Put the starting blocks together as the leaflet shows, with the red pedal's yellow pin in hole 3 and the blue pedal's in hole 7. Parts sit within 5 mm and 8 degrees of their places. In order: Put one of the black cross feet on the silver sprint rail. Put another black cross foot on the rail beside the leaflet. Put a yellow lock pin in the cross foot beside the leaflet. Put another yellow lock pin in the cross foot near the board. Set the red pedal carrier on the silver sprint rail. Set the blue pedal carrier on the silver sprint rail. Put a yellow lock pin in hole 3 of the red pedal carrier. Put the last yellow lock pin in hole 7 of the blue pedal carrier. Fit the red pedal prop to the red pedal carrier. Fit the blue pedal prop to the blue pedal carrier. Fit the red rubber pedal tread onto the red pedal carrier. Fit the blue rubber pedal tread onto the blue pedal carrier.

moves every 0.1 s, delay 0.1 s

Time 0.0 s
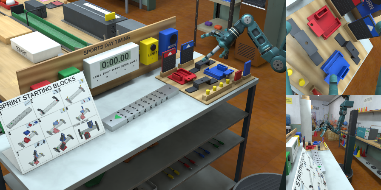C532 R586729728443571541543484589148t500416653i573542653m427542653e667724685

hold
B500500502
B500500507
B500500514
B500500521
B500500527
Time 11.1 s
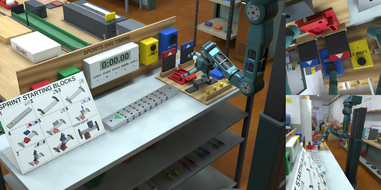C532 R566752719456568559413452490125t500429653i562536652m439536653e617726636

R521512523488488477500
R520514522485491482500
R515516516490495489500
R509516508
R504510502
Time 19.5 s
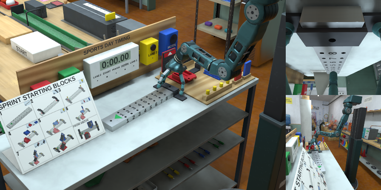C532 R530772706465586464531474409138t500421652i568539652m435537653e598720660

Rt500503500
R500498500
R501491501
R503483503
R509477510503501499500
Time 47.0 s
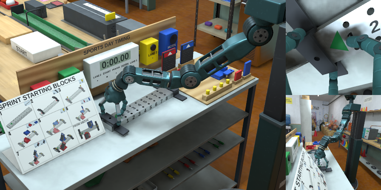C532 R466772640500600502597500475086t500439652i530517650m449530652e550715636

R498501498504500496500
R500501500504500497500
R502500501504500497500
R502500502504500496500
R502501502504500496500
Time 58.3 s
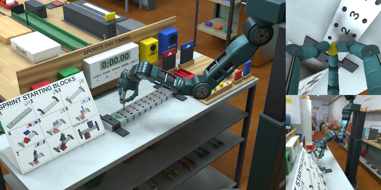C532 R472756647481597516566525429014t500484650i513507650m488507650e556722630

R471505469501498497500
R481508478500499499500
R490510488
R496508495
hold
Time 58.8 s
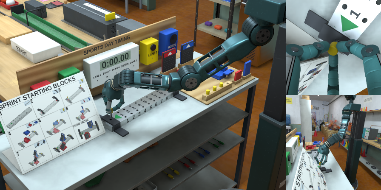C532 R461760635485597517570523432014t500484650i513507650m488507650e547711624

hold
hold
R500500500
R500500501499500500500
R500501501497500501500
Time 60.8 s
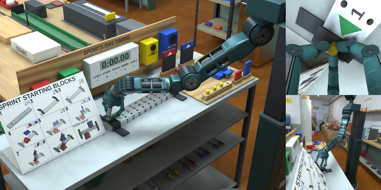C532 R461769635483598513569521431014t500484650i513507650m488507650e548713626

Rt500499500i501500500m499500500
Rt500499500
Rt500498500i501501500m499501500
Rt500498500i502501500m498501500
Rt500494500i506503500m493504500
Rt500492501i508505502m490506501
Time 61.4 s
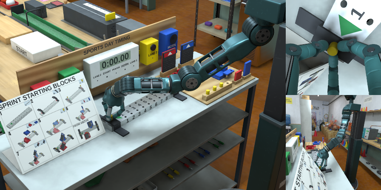C532 R461769635483598513569521431022t500479651i516509650m484509650e548713626

Rt500493501i508505502
Rt500495501m495503502
R500498500i503502501
R502492501
R505485503
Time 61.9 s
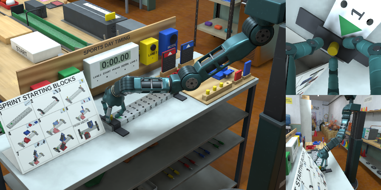C532 R462767635483598513569521431041t500471652i524514652m475514653e549713626

R511482508
R519483514500501501500t500502500i498499500m503498500
R530488521498503503500t500504500i496498500m504498500
R539493527497504505500t500504500
R543496530496507508500t500503499i495497498m505497498
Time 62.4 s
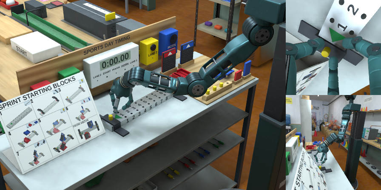C532 R474760644479597511566522428034t500475652i522513652m478513653e561727631

R545498530496510511500t500501500i499500500m501499500
R546499530496511512500t500503499i496498498m505497498
R546499529496511511500t500507498i491495497m509495496
R545499528497512510500t500499500i500500501m501500500
R545500528498512509500t500497501i504502502m495503502
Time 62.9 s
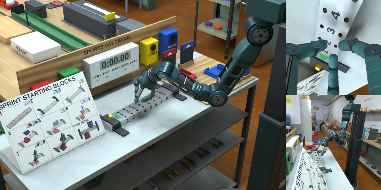C532 R499759660461591510544528415020t500480651i515509650m486508650e587743637

R545499528499512506500t500496502
R545499527499512503500i503502501
R545499527499513500500
R545499526499513498500
R545499525499512497500
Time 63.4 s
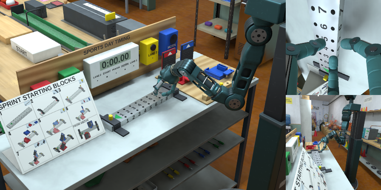C532 R521758674458589517524528407031t500476653i520512652m479512652e603747639

R546499525499512497500
R546499524499513497500
R546499523499513496500
R546498523498513494500
R546498523496513492500
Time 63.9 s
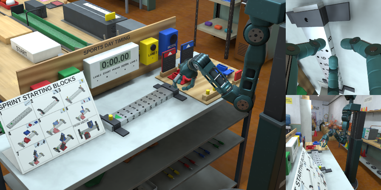C532 R550757689470592523500524403031t500476653i521512652m479512652e615748637

R546499523494513491500
R547499523493513491500
R547498522493513491500
R548498521492513492500
R548498520491511492500
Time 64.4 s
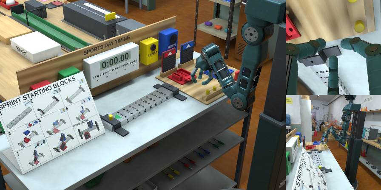C532 R577757701489598515479512403032t500476653i521512652m479512652e612748641

R549499519490509492500
R547502518490507494500
R543505516492505495500
R531510511496502497500
R517512506
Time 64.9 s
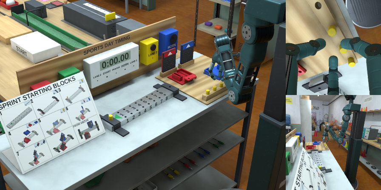C532 R601759709499600500469500405032t500476653i521512652m479512652e612747648

R507508502
hold
hold
hold
R500508500
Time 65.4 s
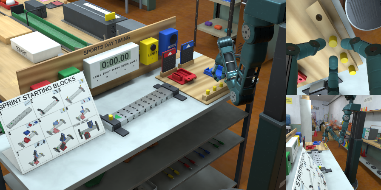C532 R603761710500600500469500405032t500476653i521512652m479512652e613748647

R500515500t500503500i498499500m502499500
R500517500t500502499i497498499m502499499
R500515500t500507497i491495496m509495496
R500509500t500501500i499500500m501500500
Rt500504499i495497498m505497498
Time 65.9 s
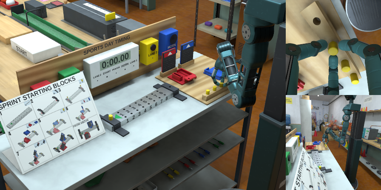C532 R603768710500600500469500405020t500481651i515509650m484509650e615748642

Rt500509497i490494495m510494495
R500500500t500502501i500500502m501500502
Rt500498501i502501502m497502502
Rt500503498i495497497m505497497
Rt500512495i485491492m515491492
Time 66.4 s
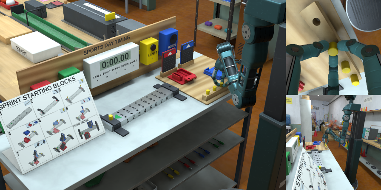C532 R603769710500600500469500405017t500483651i514508651m485508651e615748642

R500499500t500514494i483490490m517490491
R500495500m515491492
R500490500i485491491
R500486500
R500483500
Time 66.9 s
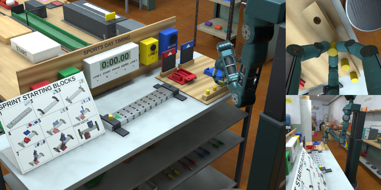C532 R603765710500600500469500405013t500484651i512507650m487507650e614748644

R500483500
R500485500
R500491500
R500497500
hold
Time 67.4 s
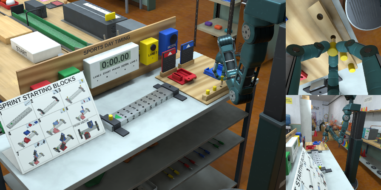C532 R603759710500600500469500405013t500484651i512507650m487507650e613747648

hold
R493496500
R486493500501499500500
R477495500504498501500
R470498499508496503500
R467500498511494504500
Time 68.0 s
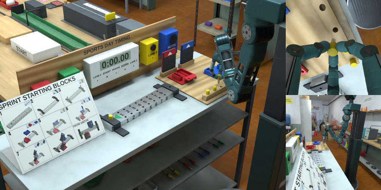C532 R595757710498600505471504404013t500484651i512507650m487507650e611747648

R466500498513493505500
R461500499512492507500
R457500499510491507500
R454501500506490505500
R452501501502490503500
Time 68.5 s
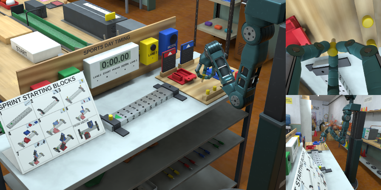C532 R573757710486596524484522404013t500484651i512507650m487507650e611748642

R451500501497490499500
R453500501493490495500
R458499501491491493500
R462499501490492491500
R463501501491494491500
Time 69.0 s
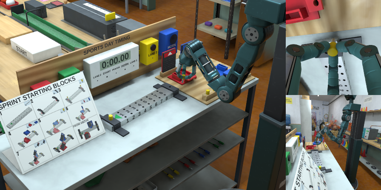C532 R548757710490599512503512401013t500484651i512507650m487507650e592742655

R464503501493495493500i486491492
R474508500496497497500
R486511500
R495507500
hold
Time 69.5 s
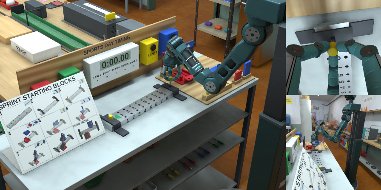C532 R535760710499600503510503401013t500484651i512507651m487507650e583738659

R501500500
hold
R500501500
R500505500500500498500
R501510500
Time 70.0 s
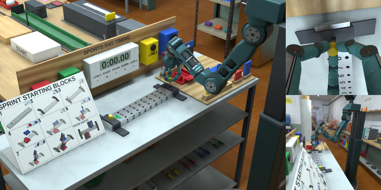C532 R534761710498600503510503401013t500484651i512507651m487507650e584738659

R500513500501500499500
R501514500
R500513500
R500511500
R500507500
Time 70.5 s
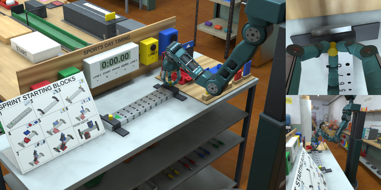C532 R535768710500600504510504401013t500484651i512507651m487507650e586740657

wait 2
Rt500507497i493495496m507495496
Rt500501500i499500500m501500500
Rt500499500i501500500m499500500
Rt500498500i501501500m499501500
Rt500498500i502501500m498501500
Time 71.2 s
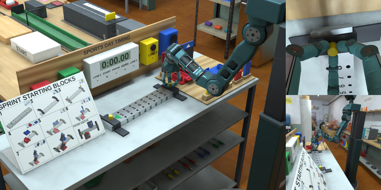C532 R535769710500600504510504401016t500483652i514508651m486508651e586740657

Rt500498500i502501500m498501500
Rt500491500i509505500m492505500
Rt500491500i509505501m491505501
Ri508505501
Rt500497501m496502501
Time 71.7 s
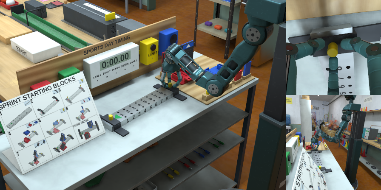C532 R535769710500600504510504401037t500473652i523513652m477513651e586740657

R500495501t500498501
R501487501
R505481506500502500500t500494500i506503500m494503500
R513479514501504502500t500489500i510506501m489506501
R520484523502508503500t500484500i514508500m486508500
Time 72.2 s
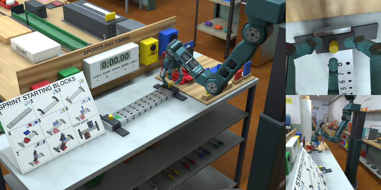C532 R537762713499600504507505400051t500465653i529517652m471517652e585739660

R527492530502512504500t500483500i516509500m485509500
R529497532501515501500t500483500i516509500m484509500
R528499532497515496500t500483500i516509500m484509500
R522499528492513492500t500483500i516509500m484509500
R515499522489510490500t500483500i516509500m484509500
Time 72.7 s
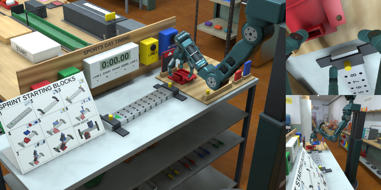C532 R552760729503600500482501402107t500438653i553531653m447531653e586735670

R511499517488507489500t500485500i513508500m487508500
R510499514488506488500t500490500
R510500514488505488500
R511502515489504490500
R510506513492503493500t500501500
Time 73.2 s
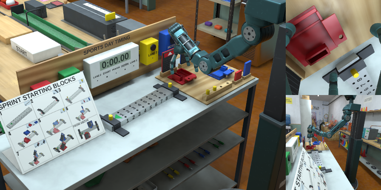C532 R557760737521595478470485406137t500422653i566538653m434538653e580724682

R508513509496502496500
R505513505
R502507502
hold
hold
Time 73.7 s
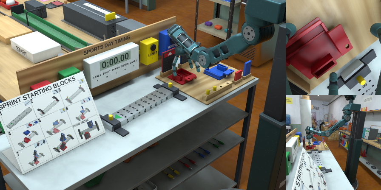C532 R561764740525593472467481408136t500423653i566538653m434538653e579719688

hold
R499507500
R499515500t500503500i499499500m501499500
R500517500t500508500i494496500m506496500
R500515500t500511500i491495500m509495500
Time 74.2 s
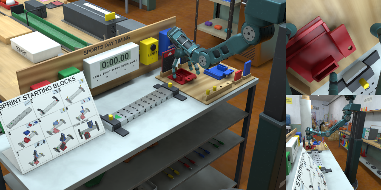C532 R560769740525593472467481408130t500427653i564537653m436537653e579720687

R500509500t500509499i491495499m509495499
R500503500t500506500i497498500m499500500
Rt500493500i496498500m498501500
Rt500498501i496498500m507496501
Rt500507501i487492500m517490501
R499501501t500517501i480488499m525486500
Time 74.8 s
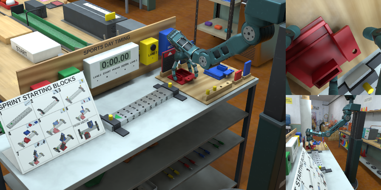C532 R560772740525593472467481408117t500430653i553531653m441534653e579720687

Rt500517501i481489499m523486500
R500500501t500522500i485491498m526485498
hold
R499498501i495497499
R499493500t500521500i497498500
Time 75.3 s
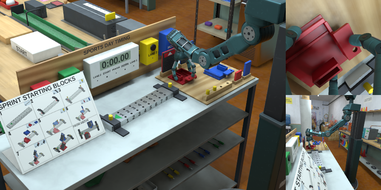C532 R560772740526593472467481408097t500432653i533519651m444532653e579720688

R500487500
R500482500t500520500i499499500m526484498
R500480500
R500486500
hold
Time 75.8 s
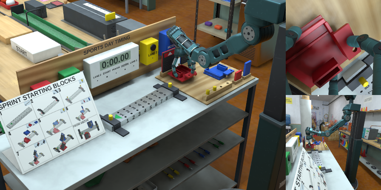C532 R560765740525593472467481408095t500433652i530517651m443533653e578719688

hold
R497492496501500501500
R494484492503501502500
R493480488510503505500
R492480485517504510500
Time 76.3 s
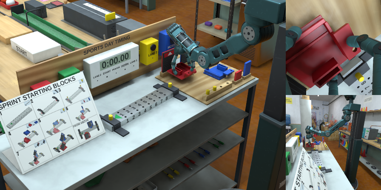C532 R558760739523594475466484407095t500433652i530517651m443533653e579722685

R492482483522506514500
R494483484524508516500
R495484485524510518500
R494484486523511520500
R493484486521513522500
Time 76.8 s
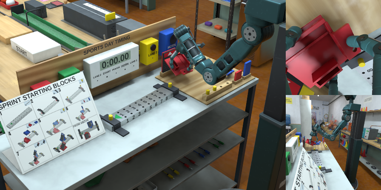C532 R554752731494599516453511413095t500433652i530517651m443533653e587737666

R492485484518514523500
R491486483515515525500
R491486483512515527500
R490487483510514528500
R489489482508513529500
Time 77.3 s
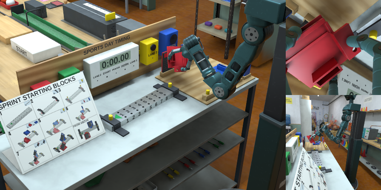C532 R549745724464581547428508431095t500433652i530517651m444533653e595744654

R489490480505511531500
R488490479503510532500
R487491479499509532500
R486492478495507531500
R485494477491505530500
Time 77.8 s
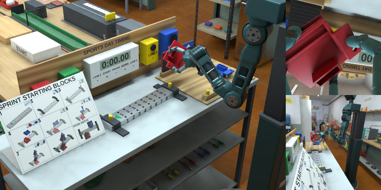C532 R540738712437545563423462449095t500432652i530517651m444532653e609748641

R484496477487504529500
R483496476482503527500
R483497475479501525500
R483498475477500522500
R483498475475500520500
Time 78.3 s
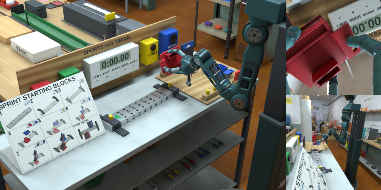C532 R532736700423528558449419471095t500432652i530517651m444532653e612748639

R482498475474500519500
R482499475473500518500
R483500475472500516500
R483501475471500514500
R482502475470500512500
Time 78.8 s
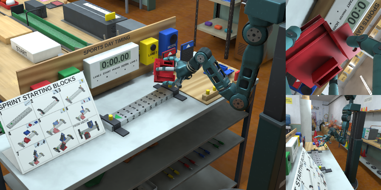C532 R521736686414526545481404519095t500432652i530517651m444532652e611748639

R482503475469501509500
R482504475469502506500m525484498
R482506475469504503500m525484498
R482509475469506499500m525484498
R482511475470508496500m525484498
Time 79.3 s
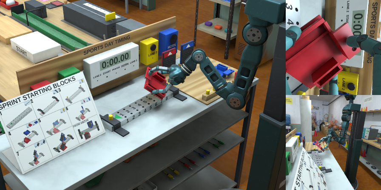C532 R510740670412538530498434575095t500432652i530517651m444532652e606747642

R482513475471511493500m525484498
R483515476473514490500m525484498
R484516479477516486500m525484498
R486516481481516482500m525484498
R487514484486515477500m525484498
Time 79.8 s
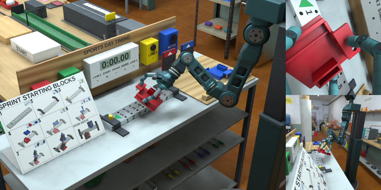C532 R501749657430567525513478597095t500432652i530517651m444532652e593745643

R488513486490513473500m525484498
R487516485493511473500m525484498
R487520483495510476500m525484498
R490520486497506485500m525484498
R495517490499502495500m525484498
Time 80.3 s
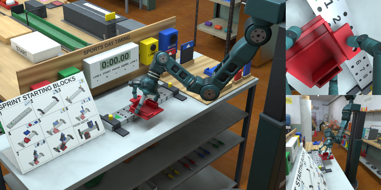C532 R495759649471593524526483595095t500432652i530517651m444532652e573736643

R499509496m525484498
R501501499m525484498
Rm525484498
Rm525484498
R500499500499500499500m525484498
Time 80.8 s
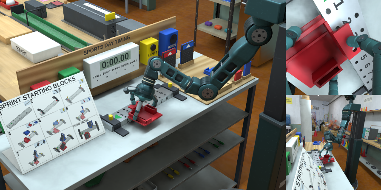C532 R494765646476594524527482595095t500432652i530517651m444532652e572735642

R500502500499501499500m525484498
R499505501499501499500m525484498
R499507501m525484498
R499506501499500499500m525483498
R501506501t500521501m525483498
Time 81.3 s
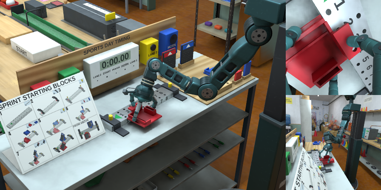C532 R493768647477594524528483595095t500432652i530517651m444532652e572735642

R501505501m525483498
R501505500500500500500m524483498
R501505499501500501500m524483498
R501506499502500502500m524483498
R501507499503500503500m525483498
